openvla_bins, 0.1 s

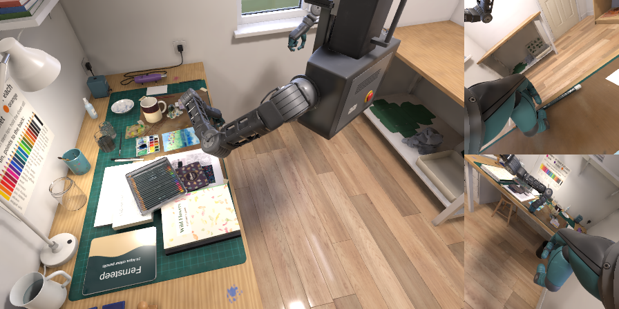R 353 -575 1416, 5 67 74, -93 30 -21, 6, tips 18 32 106, 18 62 108, 6 43 74, -10 40 66. L -89 -145 1377, 5 67 74, -99 14 -6, 6, tips 18 -32 106, 18 -62 108, 6 -43 74, -10 -40 66. Base. Camera 1678, -5 -67 -75

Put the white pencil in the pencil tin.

128 128 128 128 128 128 16 128 128 128 128 128 128 128 128 128 128 128 128 128 130 129 128 128 128 16 128 128 128 128 128 128 128 128 128 128 128 128 128 128 128
